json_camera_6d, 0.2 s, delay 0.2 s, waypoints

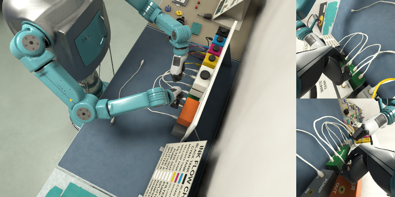R 146 24 1043, 41 58 70, 43 -80 41, 0, tips 17 37 106, 19 54 108, 6 45 63. L 163 -108 1097, 41 40 82, 43 -88 21, 2, tips 18 -35 106, 19 -57 107, 6 -46 62. Base. Camera 1088, 6 -43 -90
{"right": {"position": [0.146, 0.024, 1.043], "rotation": [-0.802, -0.129, 0.583, 0.429, -0.803, 0.413], "gripper": 0.000, "thumb": [0.017, 0.037, 0.106], "index": [0.019, 0.054, 0.108], "middle": [0.006, 0.045, 0.063]}, "left": {"position": [0.163, -0.108, 1.097], "rotation": [-0.803, -0.266, 0.533, 0.432, -0.876, 0.214], "gripper": 0.002, "thumb": [0.018, -0.035, 0.106], "index": [0.019, -0.057, 0.107], "middle": [0.006, -0.046, 0.062]}, "base": [0.000, 0.000, 0.000]}

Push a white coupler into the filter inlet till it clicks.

{"right": {"position": [0.141, 0.021, 1.042], "rotation": [-0.803, -0.128, 0.582, 0.428, -0.804, 0.414], "gripper": 0.004, "thumb": [0.017, 0.030, 0.107], "index": [0.017, 0.064, 0.107], "middle": [0.006, 0.043, 0.074]}, "left": {"position": [0.163, -0.109, 1.097], "rotation": [-0.805, -0.262, 0.532, 0.427, -0.879, 0.213], "gripper": 0.000, "thumb": [0.019, -0.042, 0.103], "index": [0.021, -0.048, 0.101], "middle": [0.006, -0.045, 0.061]}, "base": [0.000, 0.000, 0.000]}
